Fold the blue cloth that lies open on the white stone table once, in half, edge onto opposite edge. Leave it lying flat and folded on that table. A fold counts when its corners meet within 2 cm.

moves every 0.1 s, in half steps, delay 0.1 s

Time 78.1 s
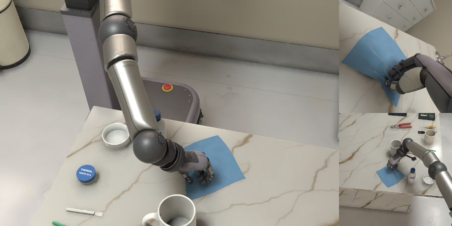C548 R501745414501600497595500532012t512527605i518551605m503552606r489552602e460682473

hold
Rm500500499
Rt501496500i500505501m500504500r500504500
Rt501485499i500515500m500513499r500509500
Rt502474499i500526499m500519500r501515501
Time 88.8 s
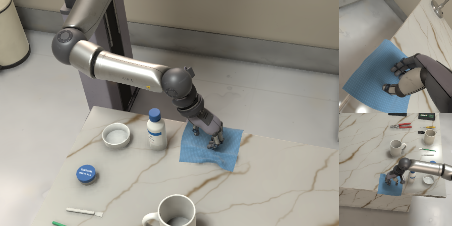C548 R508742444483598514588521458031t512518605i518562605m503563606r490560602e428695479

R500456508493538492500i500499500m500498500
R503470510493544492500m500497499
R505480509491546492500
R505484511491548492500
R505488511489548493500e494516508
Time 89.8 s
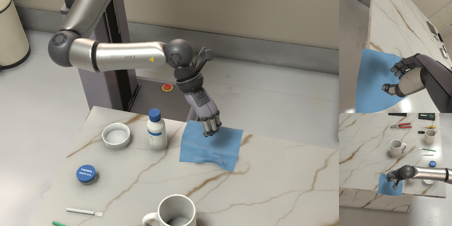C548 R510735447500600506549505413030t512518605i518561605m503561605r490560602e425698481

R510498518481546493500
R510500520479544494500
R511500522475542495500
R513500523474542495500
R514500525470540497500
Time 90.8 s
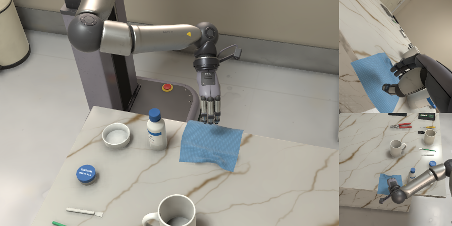C548 R515735454499595468497468405030t512518605i518561605m503561605r490560602e447675473

R513506528459528504500e644430513
R515510529457524505500e650448526
R515514529456520505500e651470536
R513520529454518508500e647490545
R513526528455516510500e642510553
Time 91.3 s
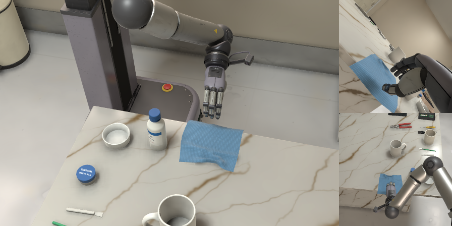C548 R517737458488582444484443420030t512518605i518561605m503561605r490560602e475665477

R511534528455514510500e633528560
R512536526455512511500e628540570
R509534524459508510500e609540569
R508528520467506508500e589534565
R504518513478502504500
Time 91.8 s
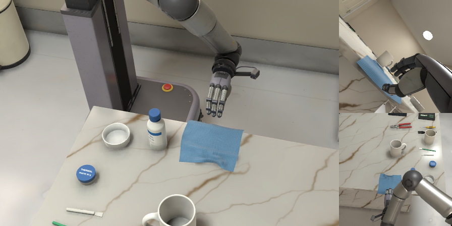C548 R518743462478562424483421441030t512518605i518561605m503561605r490560602e499672490

hold
R499502504
R499498502498500501500
hold
hold
hold
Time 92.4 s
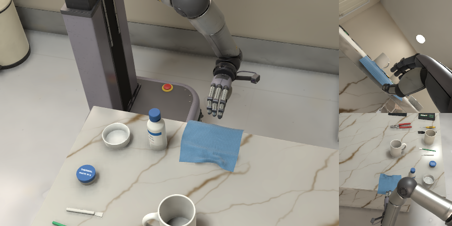C548 R519745463477557421484418445030t512518605i518561605m503561605r490560602e503673493

hold
R501500502
R500500500
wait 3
Rt501508500i500507500m500507500r500508500
Rt502516499i500512500m500510500r500511500
R499498502i500512500m500510500r500511500
Rm500508500r500508500
hold
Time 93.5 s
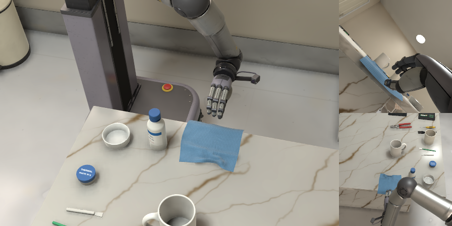C548 R519745463477557421484418445027t514532604i518572605m503571605r490571602e503673493

hold
hold
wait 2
Ri499504500m500510500r500509500
hold
Ri500504500r500508500
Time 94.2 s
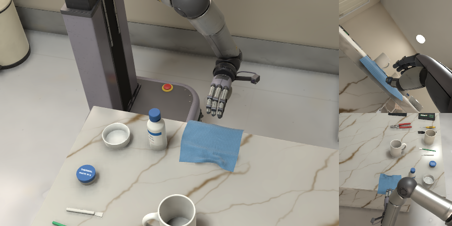C548 R519745463477557421484418445032t515534604i517577605m503582606r489581603e503673493

Ri500503500
Ri500503500
Ri500503500
Ri500503500
Ri500503500
hold
Ri500501500
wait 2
R498510501502500499500
R496522499504500499500e509510508
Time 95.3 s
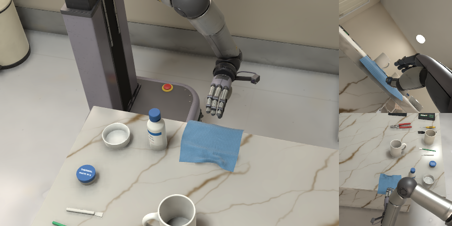C548 R519745463477557421484418445037t514534604i517584605m503584605r489584603e503673493

R494536494506500498500e512512511
R492540486508500498500e509514508
R491532476
R489520470506500498500
R489506472
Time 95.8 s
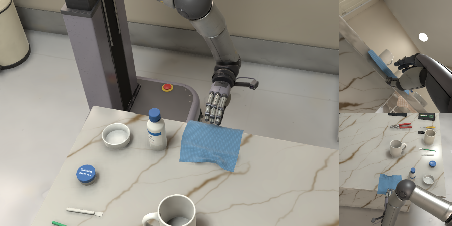C548 R517751460478561424483421442037t514534604i517584605m503584605r489585603e504676494

R491494478
R496484487
R498478492
R499474498502500499500
R498474501504500499500
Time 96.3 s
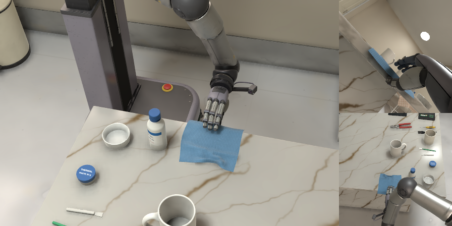C548 R516750456478562424483421441037t514534604i517584605m503584605r489585603e502673492

R499476502506500498500
R499480502
R501486502
hold
hold
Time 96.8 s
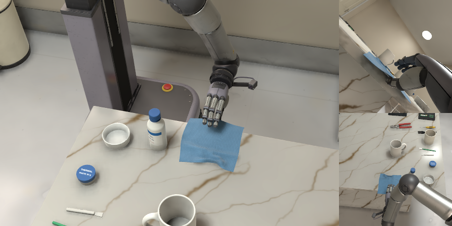C548 R516746456479564426482423439037t514534604i517584605m503584605r489585603e501669492

hold
hold
Ri500494501m500487500r500491501
Ri501486502r499486501
Ri502486502m499491502r497487501
Ri502487501m499492501r498489501
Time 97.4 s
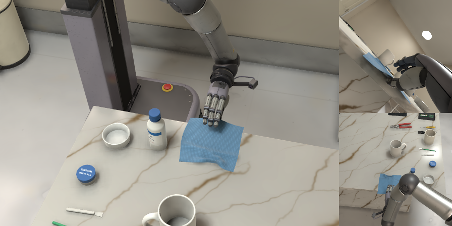C548 R516746456479564426482423439027t514534604i518575607m503573605r489574604e501669492

Ri500488500m499491501r499490501
Ri499488499m500490499r500490500
Ri499489499m501490499r501490500
Ri499490499m501490499r501490499
Ri499491499m501491499r502490499
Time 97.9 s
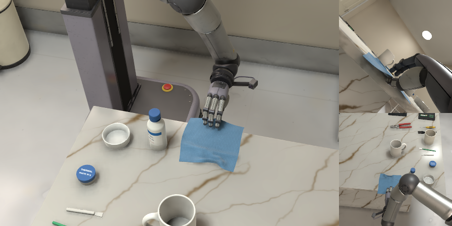C548 R516746456479564426482423439011t514534604i518556607m503560606r488559604e501669492

Ri499490498m500491498r502490498
Ri500492498m500491498r501492498
Rm500491497
Rm501492498
hold
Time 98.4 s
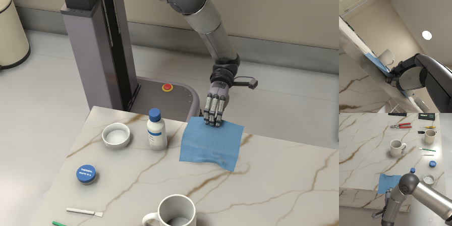C548 R516746456479564426482423439000t514534604i518545605m503545603r489546602e501669492

hold
hold
hold
R498496501508500498500
R498494501517500495500
R497492497529502491500
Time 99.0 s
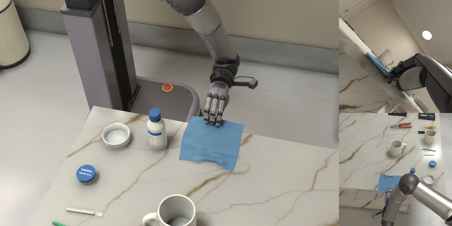C548 R516746456479565427482424437000t514533604i518545605m504542602r489546602e499668491

R497492497536502489500e444458467
R498490494542500487500
R498490494544500487500
R498490494544500487500
R496490495544500487500
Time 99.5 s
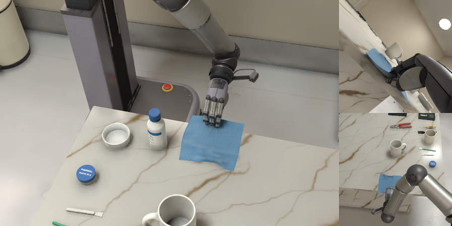C548 R516745455484583446476444421000t514533604i518545605m504542602r489546602e487660485

R498490494546500486500
R498490492546500486500
R498490492546500486500e407492470
R498490492546500486500
R495492491546500486500
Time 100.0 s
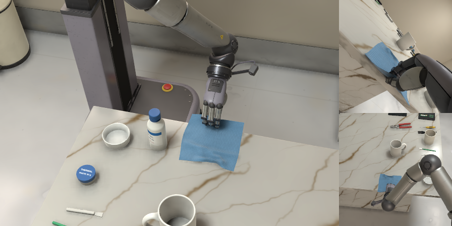C548 R516744455492596474472473408000t514533604i518545605m504542602r489546602e470656479

R495492491544500487500
R497492490544498487500
R497494490544498487500
R497494490545500484500
R497496489545500484500e434544489
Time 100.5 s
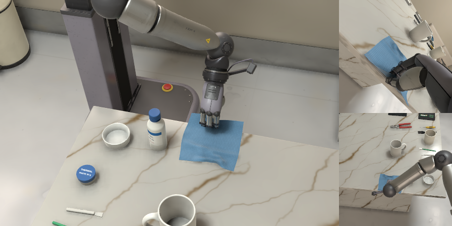C548 R515743453501600505472505404000t514533604i518545605m504542602r489546602e455660475

R498496488546500486500e443548490
R497496489546500486500
R497496490544500487500
R497498490544500487500
R497498490538498488500
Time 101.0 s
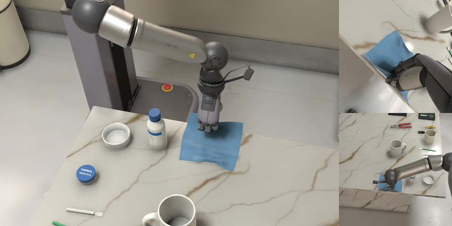C548 R515742452510593535473536411000t514533604i518545605m504542602r489546602e446669474

R498498492533500490500
hold
R499498498511500497500
hold
hold
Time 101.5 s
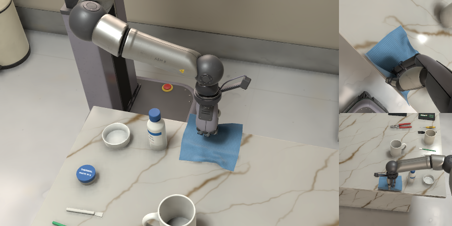C548 R515742451515585551476553419000t514533604i518545605m504542602r489546602e445671474

hold
hold
R498500501506500498500
R498500501513500496500
R497500497525500492500
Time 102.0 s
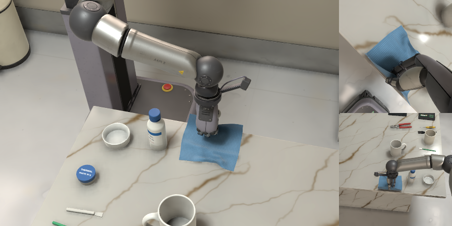C548 R514742451516583553476555420000t514533604i518545605m504542602r489546602e445671474

R498500494533500490500
R497500490538500488500
R496498487540500488500
R495496476538500488500
R492496467534500488500
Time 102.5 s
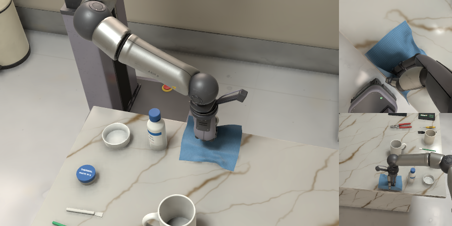C548 R514742449521567572481575436000t514533604i518545605m504542602r489546602e449671473

R491494457524500489500
R489496449515500489500
R486494441
R486494440500500494500
R486494440494500495500
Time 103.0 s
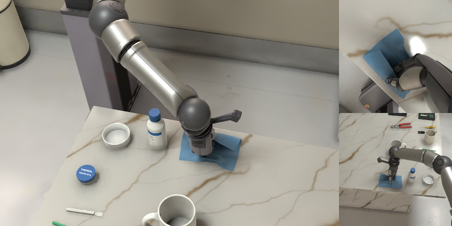C548 R511741439525556579486582445000t514533604i518545605m504542602r489546602e458671473

R486494441489500497500
R487494450485500500500
R490494461485500500500
R493496477
hold
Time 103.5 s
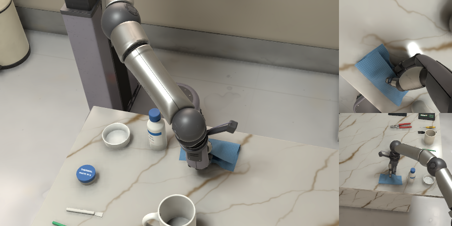C548 R509740429525562574486578439000t514533604i518545605m504542602r489546602e463673473

hold
hold
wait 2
R498498499
R496500495502500499500
R495502491501500498500
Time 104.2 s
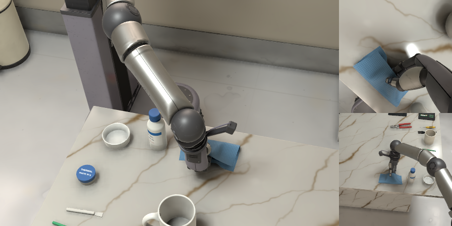C548 R509740428525562574486578439000t514533604i518545605m504542602r489546602e464674474

R495504489
R495506491501500496500
R496506495
R498504499
R498502501
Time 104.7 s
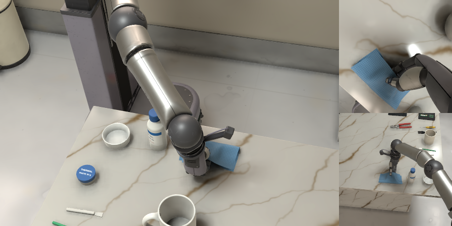C548 R508742426526561575488579439000t514533604i518545605m504542602r489546602e466677474

hold
hold
hold
Rt498494501i500506501m499509503r500506500
R498496501t498486500i499514500m499513502r501508500
R498494501t498488500i499513500m499513502r500508500
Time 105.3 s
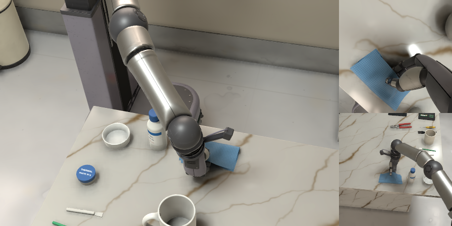C548 R508742426526561574488579439009t513528605i518551605m503549604r489550602e467677474

R498494499t499493500i500506500r500507500
R496494493496500501500t500499500m500505501
R493496485490502503500m500505501
R493494477483502505500
R491492469477502507500m500504501
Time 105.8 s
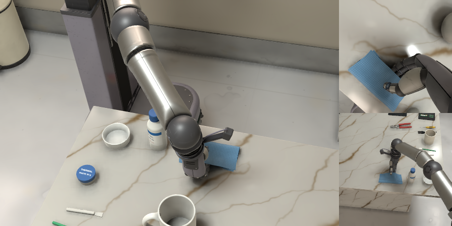C548 R507741424526565572487576436022t513522604i518557605m503556605r489557602e467677474

R487486464471502509500
R486476462467502510500m500501500
R488458468464502511500m500499500
R493440477462502512500m500498500e444446502
R497420489464502511500
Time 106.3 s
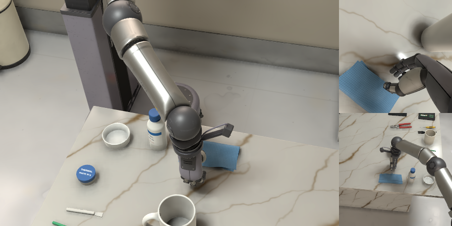C548 R505736416522580556481560422022t513522604i518557605m503558605r489557602e461669474

R498408494467502510500
R499408498474502510500
R500420500481502508500
R499446502
R499470502
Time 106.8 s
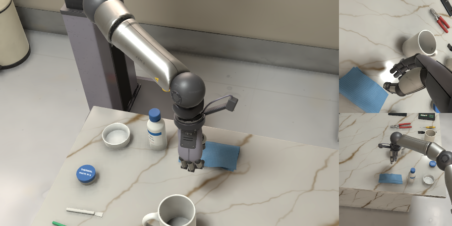C548 R505721415517589542477545414022t513522604i518557605m503557605r489557602e454660475

hold
R501494502498500501500
hold
hold
hold
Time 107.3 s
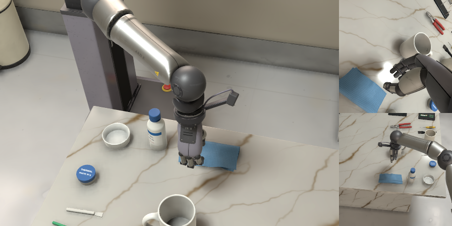C548 R505720415517590541477544413022t513522604i518557605m503557605r489557602e454659475

hold
hold
R501498504
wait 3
R501488504496500501500t500496500i500504500m500504500r500504500
R504476505493500504500t500487500i500512500m500512500r500511500
R505460509487500506500t500480500i500520500m500520500r500515501
R508448514483500507500t500480500i500519500m500519500r500518500
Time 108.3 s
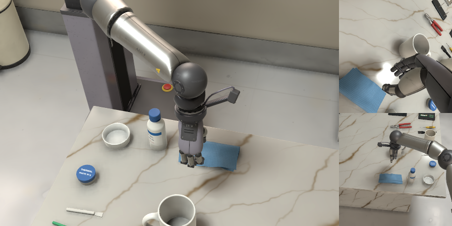C548 R505717415516591538476541412044t512511605i518568606m503568606r489567602e453658476

R510442518480502510500r500514500
R512440519476502511500e492460515
R513442523476502511500
R514446525476500511500
R514454525480500510500
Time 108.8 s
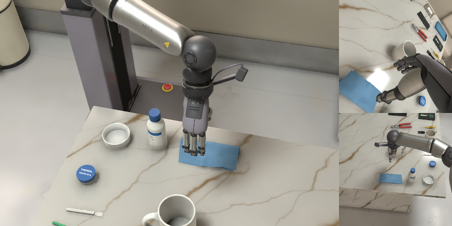C548 R507707418509597524473525407070t512498605i518580605m503580606r489581602e452649479

R511464522484500509500
R508476514490500507500
hold
hold
R501498504
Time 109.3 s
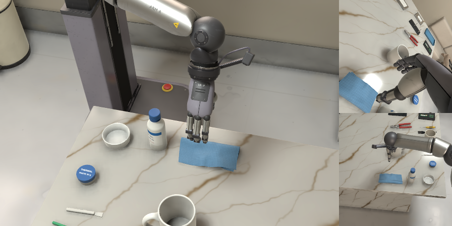C548 R509702420505598517472517406070t512498605i518580605m503580606r489581602e452645481

hold
hold
R499498502
hold
hold
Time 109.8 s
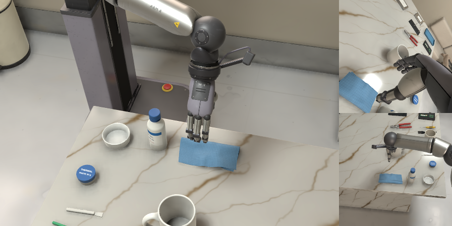C548 R509702421505598517472517406070t512498605i518580605m503580606r489581602e452645481

hold
hold
R501498502
hold
hold
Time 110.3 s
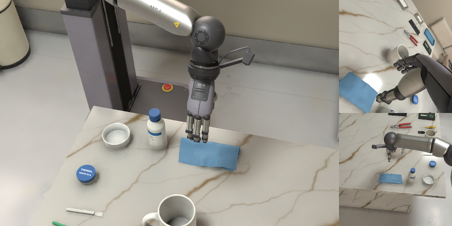C548 R509703421505598517472517406070t512498605i518580605m503580606r489581602e452645481

done
